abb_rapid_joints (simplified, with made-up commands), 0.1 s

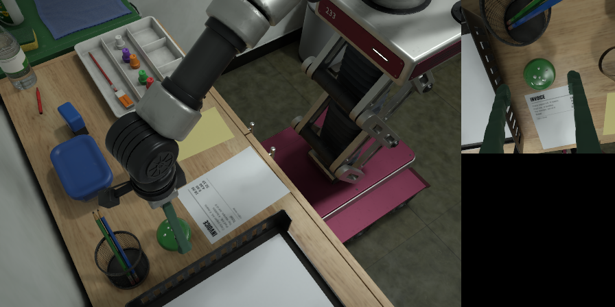R joints -16 71 -5 51 5 59 11, 714 166 87, -2 0 -100, 0 -100 0, 96. Torso joints 291. Camera 785 486 799, -29 -46 -84, -84 54 0
MoveAbsJ [-15.5,70.8,-4.6,50.7,5.1,59.0,11.3], v10, fine, tool0;
g_MoveTo 96.0;
Set_torso [290.5];

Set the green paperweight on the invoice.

MoveAbsJ [-15.6,70.7,-4.7,51.6,5.1,57.8,11.3], v40, fine, tool0;
